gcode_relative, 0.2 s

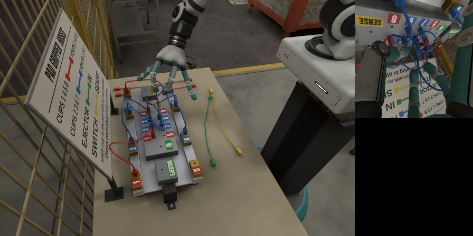R 610 -51 198, 42 52 -74, 40 63 67, 36, tips 0 -28 146, 107 -35 134, 15 21 146, -14 20 146, -111 -36 131. Base. Camera 696 521 668, -16 -67 -73, -97 22 1

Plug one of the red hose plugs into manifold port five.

G91 G1 X-0.4 Y-0.9 Z2.3 A0.0 B0.0 C0.0 S35.3
M100 (thumb) 0.0 1.8 -0.5
M100 (middle) -1.5 -1.4 0.0
M100 (ring) 0.9 -1.9 -0.9
